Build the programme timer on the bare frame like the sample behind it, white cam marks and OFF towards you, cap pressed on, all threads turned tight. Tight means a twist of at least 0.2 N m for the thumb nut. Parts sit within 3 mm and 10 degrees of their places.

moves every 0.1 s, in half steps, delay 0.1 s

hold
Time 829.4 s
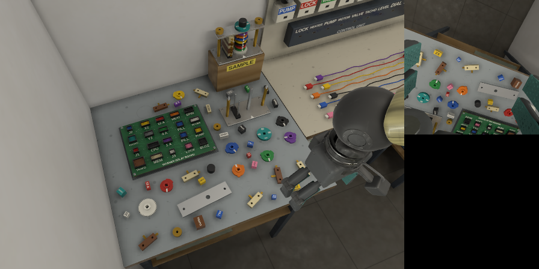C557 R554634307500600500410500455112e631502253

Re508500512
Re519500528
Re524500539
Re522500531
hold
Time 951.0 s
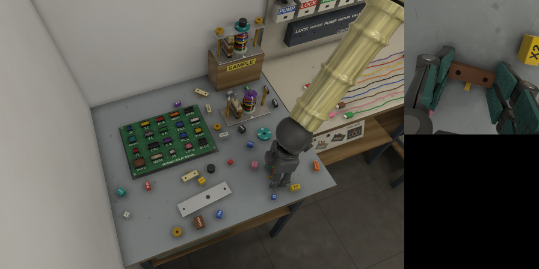C557 R553704347500600500512500401051e609548384

R500476500500500500490
R500448500e534466486
R499426498e552456484
R499418503502506499500e560456481
R490428521499528498500
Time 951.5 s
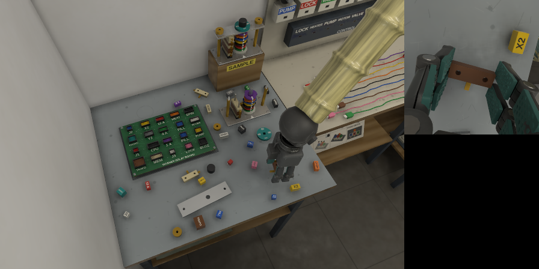C557 R552690347500600501510501400051e620539380

R480444538499552498500
R475460551500570500500e520476486
R472468558502580499500e508480487
R473472560502582499500e500482486
R473478560502582499500
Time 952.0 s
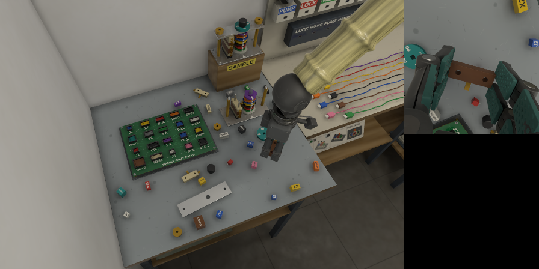C557 R546678361500600500447500415051e626533377

R473482560500582500500
R472482561501582502500e480482482
R473484560503580501500e476484483
R475486559502580499500e469486483
R473490560502582499500e465488481
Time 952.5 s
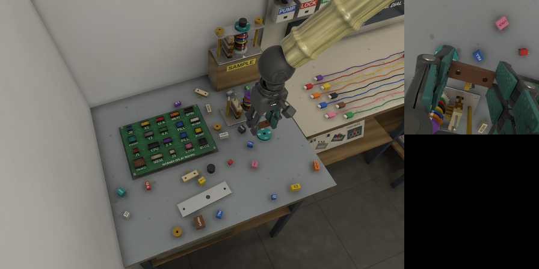C557 R538673380500600500401500486051e620528372

R472490558502582499500e460490481
R473492560500582500500e458492481
R473494560501582502500e456494482
R473498560503582501500e451498482
R473500560503582501500e447502483
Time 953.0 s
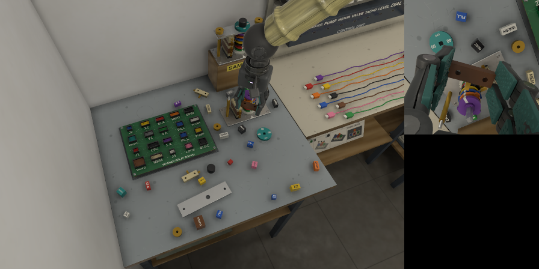C557 R530672396500600500421500561051e608527367

R472506558502580499500e445508487
R474514554502576499500e443514491
R481522542503558501500e452516494
R488526525501536502500e466518499
R495516511501516502500
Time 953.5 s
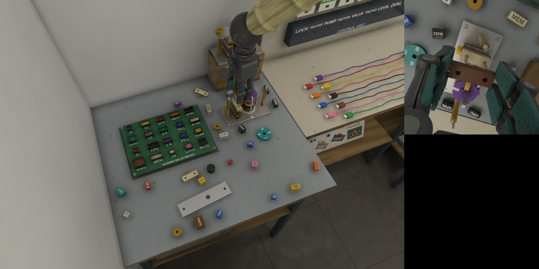C557 R525676408500600500463500593051e595531366

R499504503
R502500499
hold
hold
R499508498
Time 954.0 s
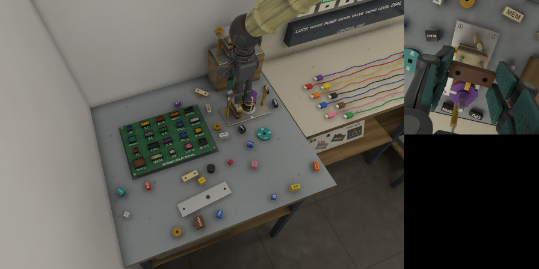C557 R525677408500600500464500593051e594531366

R501516497
R502522499
R500522500
R500514500
hold
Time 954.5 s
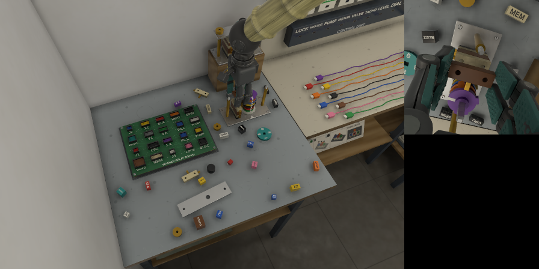C557 R525682408500600500464500593051e592534367

hold
hold
R499514498
R499528498
R499530498e491520511
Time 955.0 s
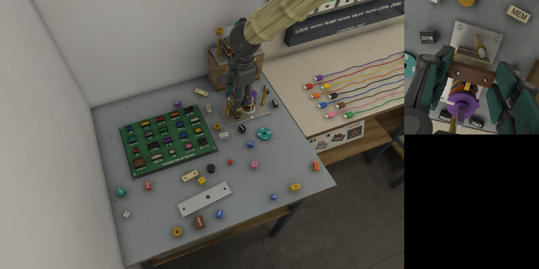C557 R525685408500600500464500593051e590536367

R499524498e494516512
R499514498e495510506
hold
hold
hold
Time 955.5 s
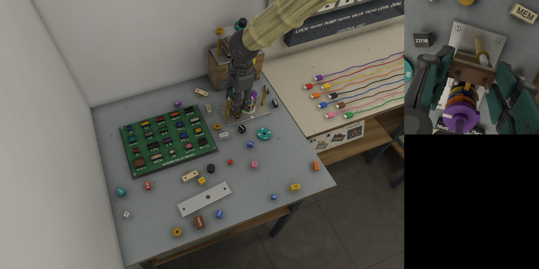C557 R525689408500600500464500593051e589538369

R499498498500500500510
R499498498500500500509
hold
hold
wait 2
R498474501500500500516
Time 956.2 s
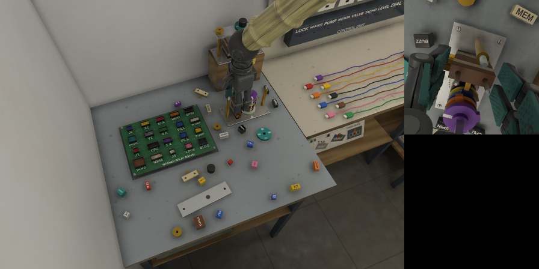C557 R525689408500600500464500593060e589538369

R492444506501496497500
R472418522502480496500e518478490
R445410540503464493500e510494500
R423424558504450492500e486516507
R410448570508440490500e463540513
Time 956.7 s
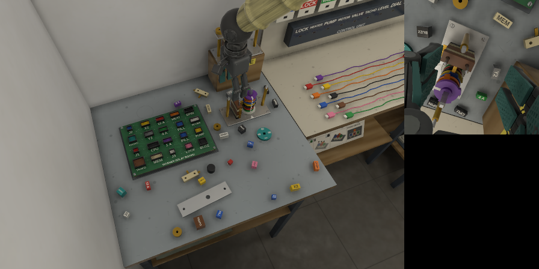C557 R517670414503600502447500585076e591535367

R405474573509436489500e448560519
R408498568510438490500e442568518
R435534550509456496500
R465564527504476499500
R488584511503490501500
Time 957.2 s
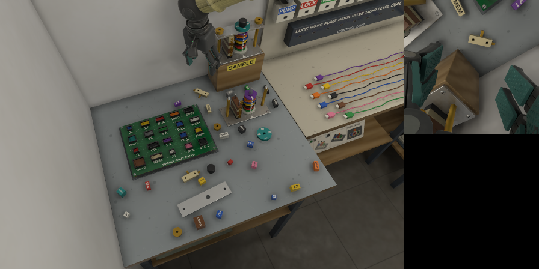C557 R495670431508599512413501549076e578552372

R497594502e473552514
R499586498e480546514
R499564498e487534509
R502532499
hold
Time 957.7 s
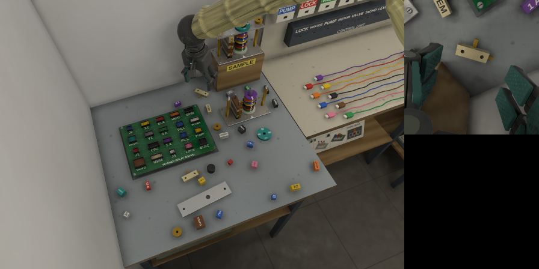C557 R494691432507599513412500547076e573562375

hold
hold
R500526500500500500485
R500552500
R502560499
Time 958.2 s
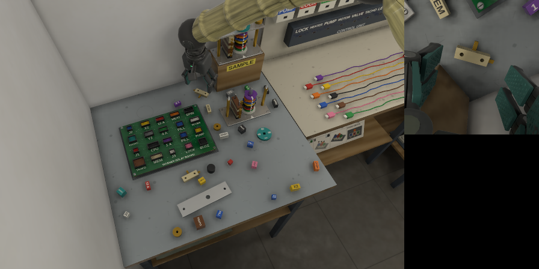C557 R494696431507599513412500547076e571566375

R500550500
R502528499
R502508499
hold
hold
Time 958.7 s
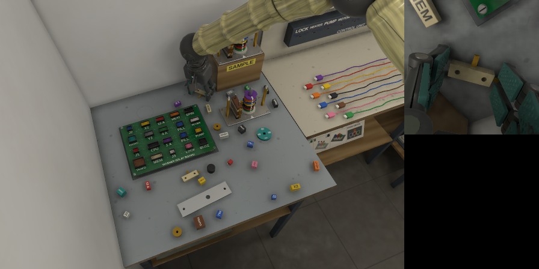C557 R495703432507599513412500547061e569570376

R500498500500500500483
hold
hold
hold
hold
R500500500500500500490
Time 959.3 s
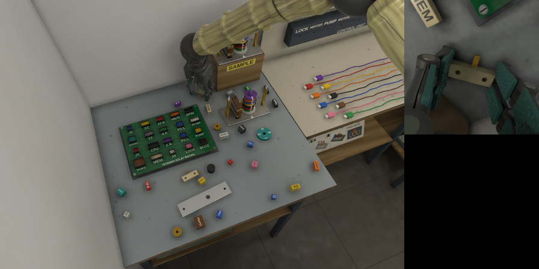C557 R495703432507599513412500547051e569570376

hold
hold
R499474498e510486500
R499448498e518468497
R500418500e522452492
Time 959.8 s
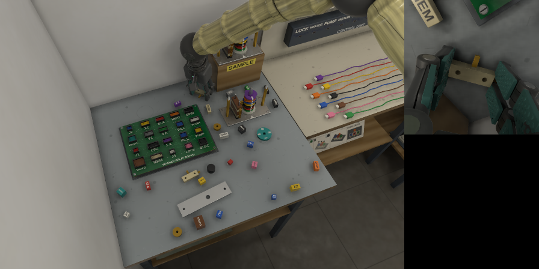C557 R494700432507599513412500547051e571566376

R499402498e525444487
R497394499e527442486
R499396498499498498500e526444485
R505410497499492498500e528450488
R510432493500480500500e534458493
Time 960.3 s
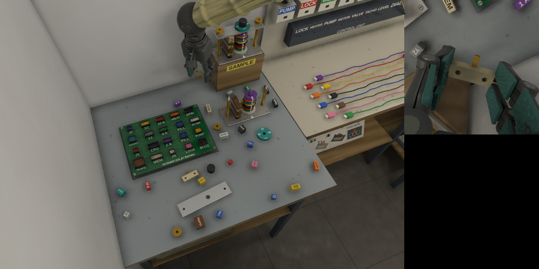C557 R495673431507599513411500545051e579551372

R520454486500454500500e552464505
R531474478500430500500e570470517
R537488472500422500500e579478526
R536496471497420499500
R535502473497418499500
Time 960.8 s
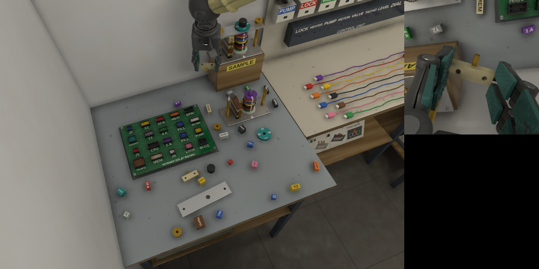C557 R502664426499599516400500491051e598543377

R535506473498418501500e583510535
R537508472500418500500e584518537
R538510471500418500500e582526538
R536512471497418499500e577534537
R536514471497418499500e575540535
